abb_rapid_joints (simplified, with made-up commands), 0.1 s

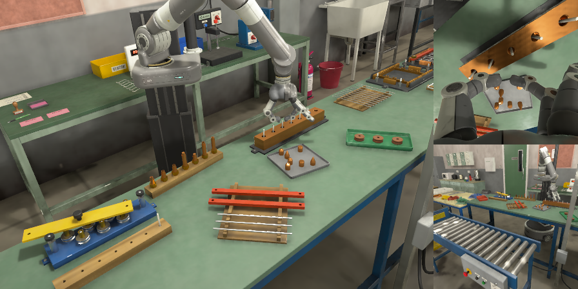R joints -51 50 25 102 -44 42 -6, 248 509 110, 0 -1 -100, -1 100 -1, 15, tips 0 -20 158, 30 122 159, 0 18 160, -30 119 162. Torso joints 932. Base. Camera 1590 191 801, -87 2 -50, 7 99 -9
MoveAbsJ [-50.5,50.0,24.6,102.3,-44.4,41.6,-6.0], v10, fine, tool0;
g_MoveTo 14.5;
Set_thumb [0.0,-20.0,157.9];
Set_index [30.3,122.0,159.4];
Set_middle [0.0,17.8,160.1];
Set_ring [-30.3,119.1,161.9];
Set_torso [931.8];
Set_base [0.0,0.0,0.0];

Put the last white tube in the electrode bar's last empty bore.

MoveAbsJ [-45.0,48.1,24.1,106.5,-44.3,38.8,-8.7], v400, fine, tool0;
Set_thumb [0.0,-19.6,157.9];
Set_index [30.3,124.6,156.8];
Set_middle [0.0,17.6,160.2];
Set_ring [-30.3,124.2,157.8];
